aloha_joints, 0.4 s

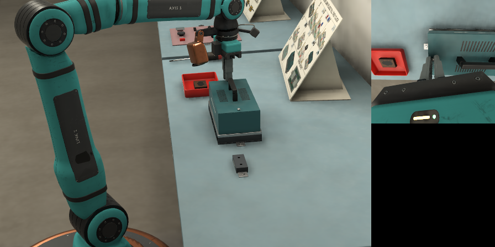R joints -8 -11 111 0 81 -166, 534 68 113, 0 0 -100, -11 -99 0, 7. Base. Camera -269 -1447 782, 36 83 -43, 91 -42 -5
[-0.141, -0.197, 1.931, 0.003, 1.408, -2.889, 0.06, 0.000, 0.000, 0.000]

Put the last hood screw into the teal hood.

[-0.141, -0.196, 1.933, 0.003, 1.405, -2.889, 0.00, 0.000, 0.000, 0.000]
